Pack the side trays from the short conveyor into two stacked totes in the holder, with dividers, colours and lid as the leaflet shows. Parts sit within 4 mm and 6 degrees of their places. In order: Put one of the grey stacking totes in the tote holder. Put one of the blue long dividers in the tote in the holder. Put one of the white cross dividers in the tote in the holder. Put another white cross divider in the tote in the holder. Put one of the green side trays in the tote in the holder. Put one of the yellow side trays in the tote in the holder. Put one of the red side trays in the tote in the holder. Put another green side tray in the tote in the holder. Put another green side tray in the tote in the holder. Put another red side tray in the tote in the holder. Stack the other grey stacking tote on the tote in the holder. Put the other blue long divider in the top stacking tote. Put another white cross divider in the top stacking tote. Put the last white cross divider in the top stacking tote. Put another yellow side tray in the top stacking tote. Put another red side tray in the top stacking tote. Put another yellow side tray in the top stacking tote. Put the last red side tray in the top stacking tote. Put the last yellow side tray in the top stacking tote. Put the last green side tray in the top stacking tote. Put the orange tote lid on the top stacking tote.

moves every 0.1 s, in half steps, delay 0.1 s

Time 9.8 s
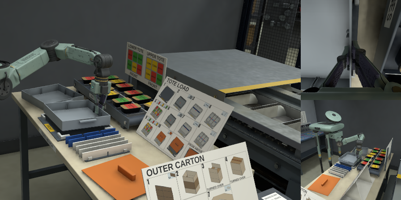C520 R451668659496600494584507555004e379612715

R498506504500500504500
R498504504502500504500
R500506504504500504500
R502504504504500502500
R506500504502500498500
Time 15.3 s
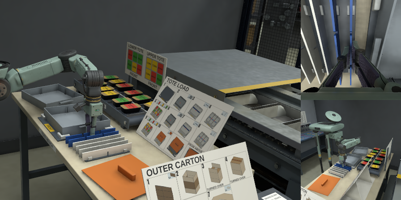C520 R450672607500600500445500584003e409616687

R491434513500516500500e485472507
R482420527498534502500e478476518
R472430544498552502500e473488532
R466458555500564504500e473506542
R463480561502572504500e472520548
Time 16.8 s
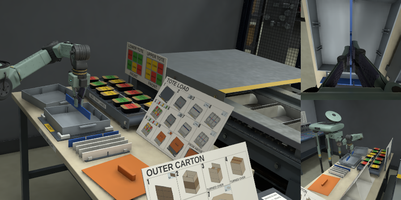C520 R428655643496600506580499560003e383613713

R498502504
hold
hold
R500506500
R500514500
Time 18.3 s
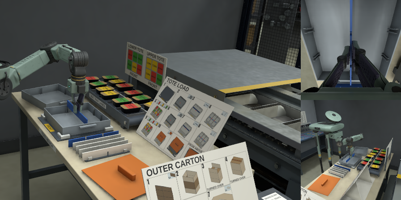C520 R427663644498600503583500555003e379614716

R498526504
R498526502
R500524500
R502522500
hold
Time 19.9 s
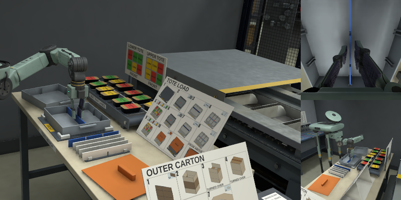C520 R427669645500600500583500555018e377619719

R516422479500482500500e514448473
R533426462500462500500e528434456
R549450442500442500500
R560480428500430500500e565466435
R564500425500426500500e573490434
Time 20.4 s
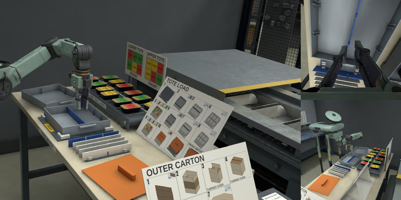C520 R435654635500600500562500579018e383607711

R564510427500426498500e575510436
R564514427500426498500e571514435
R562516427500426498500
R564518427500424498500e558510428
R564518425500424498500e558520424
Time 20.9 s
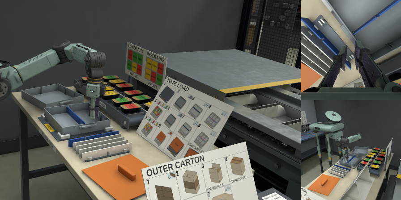C520 R450656618499600500506500600018e401607693

R562520427500426498500
R553522438500438498500
R540522453500452496500
R524520474498472498500
R511510491498488498500
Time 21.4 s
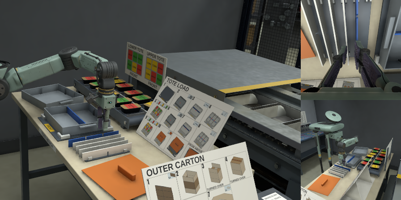C520 R464661600500600501447499585018e413610674

R504504500
hold
hold
R502512496
R504524494
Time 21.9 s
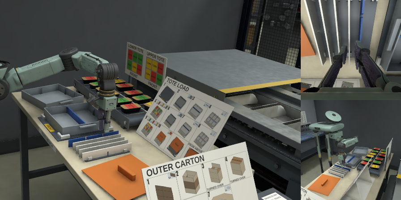C520 R465662599500600500445500583018e414610673

R502538494
R502544496e504514502
R500538498
R500530500
R500516500
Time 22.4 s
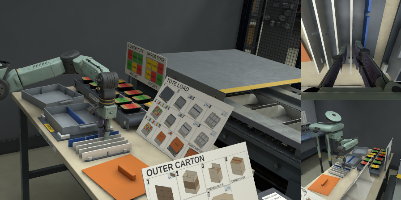C520 R466671598500600500445500583018e415614673

hold
R500500500
R500500500500500500482
hold
hold
hold
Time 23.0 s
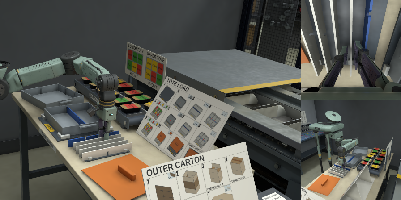C520 R466673598500600500445500583011e415615673

hold
hold
R500488500
R500470500
R491446511
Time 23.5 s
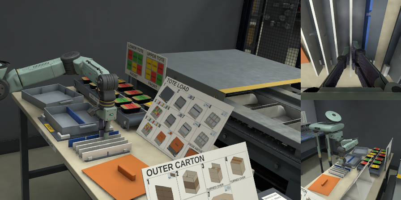C520 R466672598500600500445500583003e415615673

R479430532e476464526
R463432557498500502500e462462551
R450450578498500504500e452474572
R443476590498500506500e445488584
R438488595e439496589
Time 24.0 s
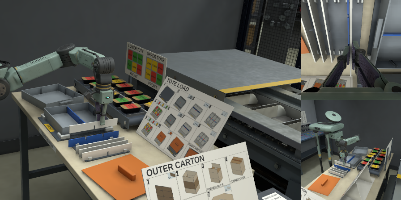C520 R459657609500600499445501583003e408607683

R438494597500500506500e433502587
R436496597498500506500e429506583
R438498595498500506500e426510576
R438496595e422512572
R438498595500500506500e421516566
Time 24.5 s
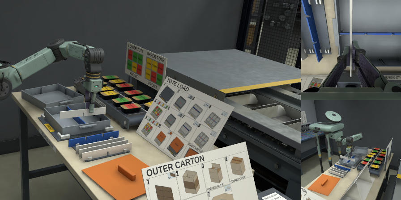C520 R445655631497600497445501583003e390608706

R441498594500500506500e417516562
R447504582498500506500e424518550
R461510559
R477512536
R491506515
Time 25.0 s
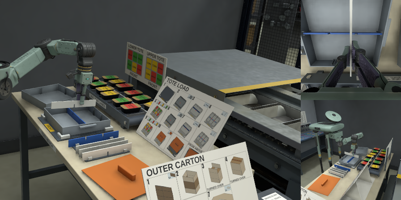C520 R430655655494600495445501583003e370612720

hold
hold
hold
R500506500
R500512500
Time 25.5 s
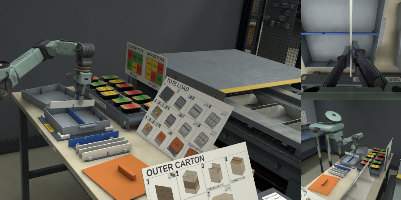C520 R428656657494600496445500583003e368613721

R500516500
R500516500
R504514502
R506512504
R504510502
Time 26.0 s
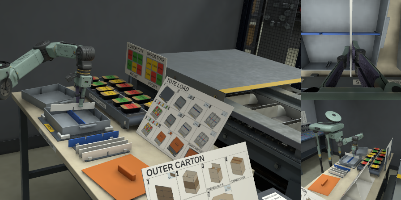C520 R429660658493600496445500583003e369615722

R500510500502500496500
R498512500504500494500
R498512500505500492500
R498516498505500492500
R496520496504500494500
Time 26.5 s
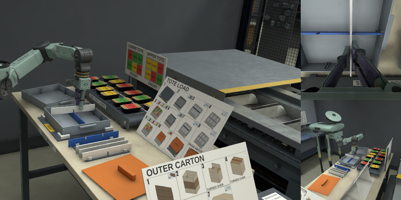C520 R429663658497600498445500583003e368616722

R496524498502500496500
R498526500
R502524502
R502520502
R502512500
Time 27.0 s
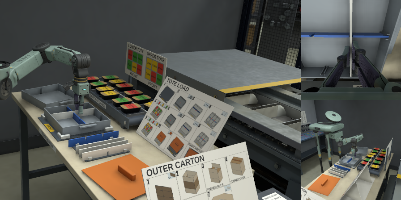C520 R428669657500600500445500583003e367618724

hold
hold
R500500500500500500512
hold
hold
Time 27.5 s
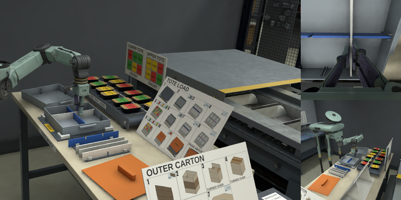C520 R429670657500600500445500583005e368619724

hold
R500496500
R500482500e498484496
R502464498
R514448479
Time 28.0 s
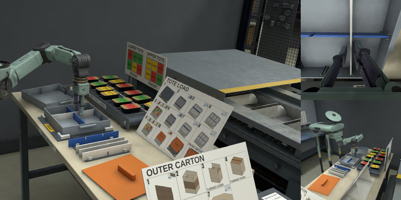C520 R429668658500600500445500583018e367618723

R527444458
R543462433
R553486418e581474444
R557500410e585480436
R557502410e582486432
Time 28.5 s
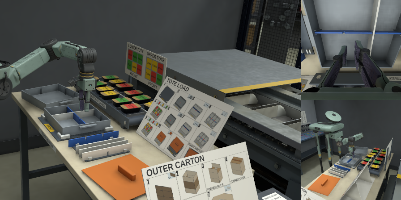C520 R437659645500600500445500583018e380610714

R557502410e578492428
R559502408e574494424
R559502408e571498419
R557504410e565502419
R557504408e561504413
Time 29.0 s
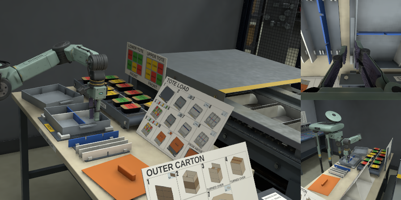C520 R453659619499600500445499583018e400608694

R557504408e555506410
R557504412e549508410
R555506416e543512411
R543512435e532512428
R529514458
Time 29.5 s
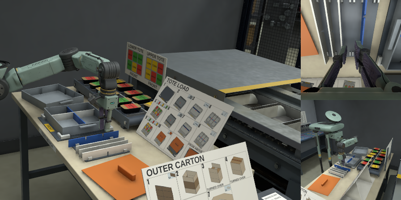C520 R466660597499600500445499583018e414610670

R516510481
hold
hold
hold
R500512500
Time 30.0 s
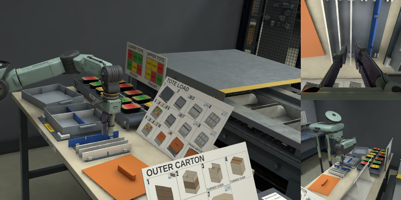C520 R470662592500600500445500583018e417611664

R500524500
R500538502
R502542502
R500540500
R500532500e502510504
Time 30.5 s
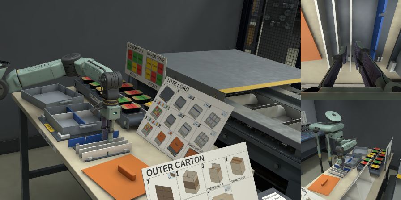C520 R470670592500600500445500583018e418615665

R500516500500502500500
hold
hold
R500500500500500500482
hold
hold
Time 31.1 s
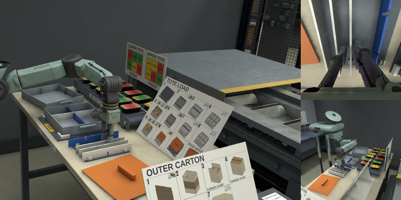C520 R470673592500600500446500584018e418616666

hold
hold
hold
R500496500
R500480500
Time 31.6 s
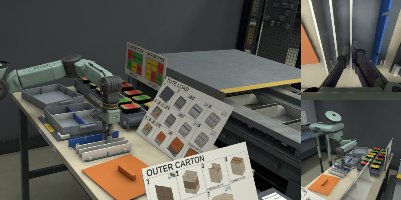C520 R470673592500600500446500584003e418616666

R496462504
R480452530500500502500
R461452561e469470560
R449458582498498504500e457472583
R443466590496500506500e449476590
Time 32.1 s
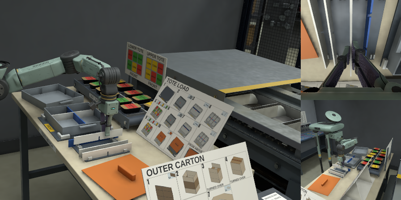C520 R466664598500600500446500584003e415612672

R443472592498500506500
R441472594498500506500
R441472592498500506500
R443476592498500506500e434496577
R443480592500500506500e430496571
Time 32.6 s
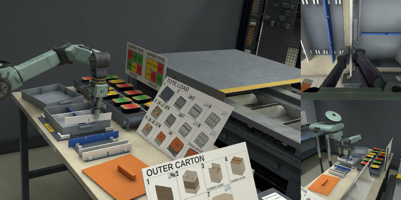C520 R451655622497600497445501584003e400608695

R443488588500500506500e431502567
R459508565
R477524536500500504500
R491520515
R498508504
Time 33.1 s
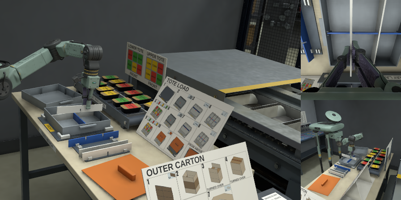C520 R440655640494600496445500584003e386610710

hold
hold
R500506500
R500512500
R500516500
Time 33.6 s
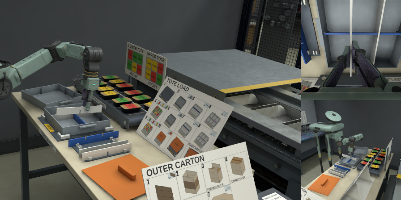C520 R439657641493600496445500584003e385611711

R500516500
R502514502
R506510504
R504510502500500498500
R500510500502500496500
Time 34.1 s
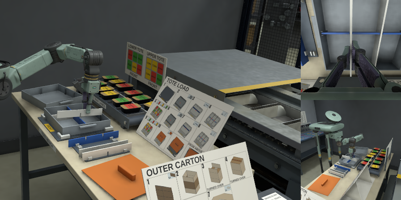C520 R440660641493600496445500584003e386613711

R498512500504500494500
R498512500504500494500
R496516498504500494500
R496520498505500492500
R496524498e496500502
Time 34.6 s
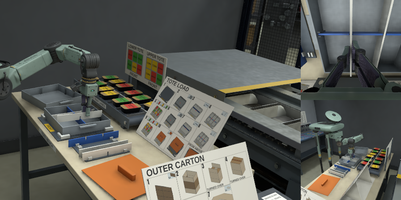C520 R440664641498600500445500584003e385613712

R498526500
R500524500
R502520500
R502512500
hold
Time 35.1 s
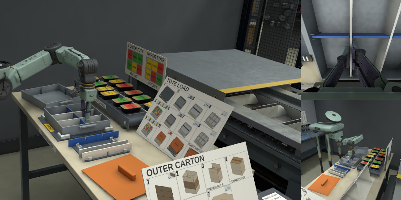C520 R440670641500600500445500584003e385614713

hold
R500500500500500500512
hold
hold
hold
R500496500
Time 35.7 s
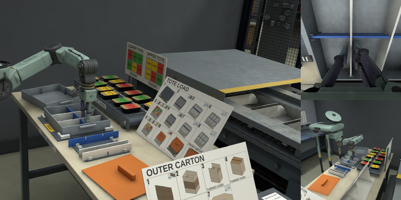C520 R440670641500600500445500584017e385615713

R500480500
R502458504
R502438524
R502430552500502500540e465474513
R504446583502502498540e450486526
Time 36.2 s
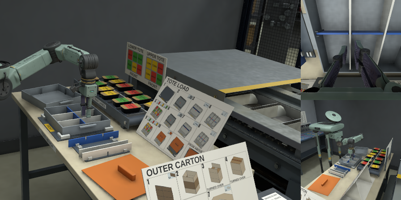C520 R440663642500600500445500584018e384612713

R504470603502502496540e441500534
R505488613502504496540
R507492619502504498537
R505494613502504498500
R505494613504502496500e452510522
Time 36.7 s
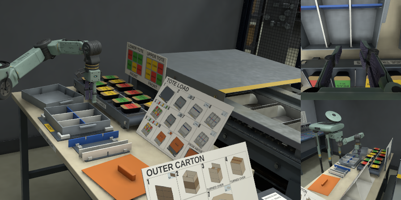C520 R441654669503600501448501585049e369613721

R505492613504502496500e454508518
R505492615502504496500e463510515
R507492615502504496500e467510513
R505492615504504496500e471506510
R505492615e477508508
